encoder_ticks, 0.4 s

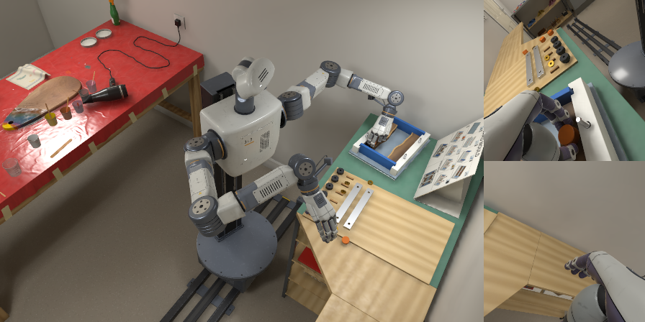R joints 103 30 -75 104 -109 97 -110, 551 -74 1160, 0 0 -100, 100 0 0, 96, tips 15 -12 123, 21 106 124, 4 106 125, -13 107 122, -28 104 102. L joints 108 111 -113 82 121 -89 -100, 268 608 901, 0 0 -100, -34 94 1, 23, tips 15 -28 124, 24 -66 126, 6 -66 125, -10 -43 56, -22 -42 51. Torso joints 678. Base. Camera 994 -742 2296, -53 41 -74, 61 80 1
3220,2394,1196,3232,803,3153,793,96,15,-12,123,21,106,124,4,106,125,-13,107,122,-28,104,102,3274,3309,758,2982,3426,1041,908,23,15,-28,124,24,-66,126,6,-66,125,-10,-43,56,-22,-42,51,678,0,0,2048

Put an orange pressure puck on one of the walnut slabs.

3220,2394,1196,3231,803,3153,793,96,15,-12,123,21,106,124,4,106,125,-13,107,122,-28,104,102,3274,3309,760,2984,3425,1041,910,33,15,-21,125,24,-71,126,6,-71,125,-11,-42,56,-22,-42,50,678,0,0,2048
